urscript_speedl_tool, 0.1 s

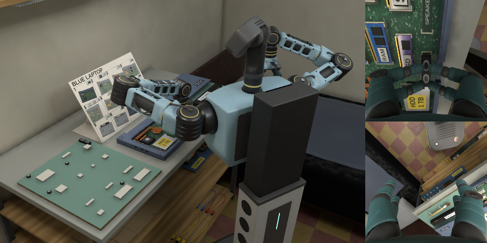R 367 697 1425, 0 100 0, -95 0 -30, 112, tips 19 -66 131, 19 66 131, -19 66 131, -19 -66 131. L -9 892 1335, 0 100 -1, 86 0 -51, 6, tips 19 11 108, 19 -11 109, -19 -11 109, -19 11 108. Base. Camera 1740, 0 53 85, 100 0 0

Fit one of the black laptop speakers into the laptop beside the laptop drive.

speedl(in_tool([0.000, 0.000, 0.000, 0.00, 0.00, 0.00]), a=5) # right
rq_move(0) # right
set_thumb([0.000, 0.000, 0.000]) # right
set_index([0.000, 0.000, 0.000]) # right
set_middle([0.000, 0.000, 0.000]) # right
set_ring([0.000, 0.000, 0.000]) # right
speedl(in_tool([0.000, 0.003, 0.024, 0.00, 0.00, 0.00]), a=5) # left
rq_move(255) # left
set_thumb([0.000, 0.000, 0.000]) # left
set_index([0.000, 0.000, 0.000]) # left
set_middle([0.000, 0.000, 0.000]) # left
set_ring([0.000, 0.000, 0.000]) # left
set_base([0.000, 0.000, 0.00])
